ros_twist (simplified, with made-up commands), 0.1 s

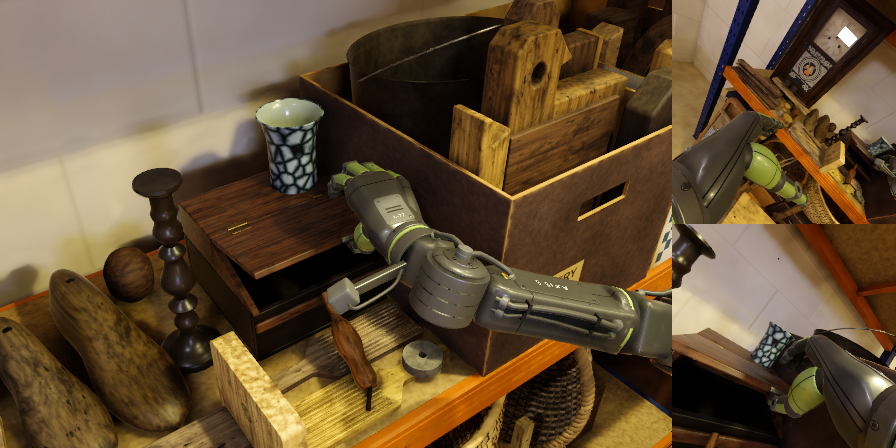R 547 -581 171, 44 -63 -64, 35 -54 77, 50, tips 15 15 124, 21 79 125, 4 80 125, -12 80 122, -27 81 109. L 484 93 210, 6 -95 -31, -99 -10 10, 96, tips 15 12 123, 21 -106 124, 4 -106 125, -13 -107 122, -28 -104 102. Camera 425 80 630, 16 -80 -57, -98 -19 -2

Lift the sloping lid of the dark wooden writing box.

right_twist: {linear: {x: 0.034, y: -0.003, z: 0.132}, angular: {x: 0.00, y: 0.00, z: -0.18}}
right_gripper: {position: 0.049}
right_thumb: {thumb_x: 0.000, thumb_y: 0.000, thumb_z: 0.000}
right_index: {index_x: 0.000, index_y: 0.000, index_z: 0.000}
right_middle: {middle_x: 0.000, middle_y: 0.000, middle_z: 0.000}
right_ring: {ring_x: 0.000, ring_y: 0.000, ring_z: 0.000}
right_little: {little_x: 0.000, little_y: 0.000, little_z: 0.000}
left_twist: {linear: {x: 0.000, y: 0.000, z: 0.000}, angular: {x: 0.00, y: 0.00, z: 0.00}}
left_gripper: {position: 0.096}
left_thumb: {thumb_x: 0.000, thumb_y: 0.000, thumb_z: 0.000}
left_index: {index_x: 0.000, index_y: 0.000, index_z: 0.000}
left_middle: {middle_x: 0.000, middle_y: 0.000, middle_z: 0.000}
left_ring: {ring_x: 0.000, ring_y: 0.000, ring_z: 0.000}
left_little: {little_x: 0.000, little_y: 0.000, little_z: 0.000}
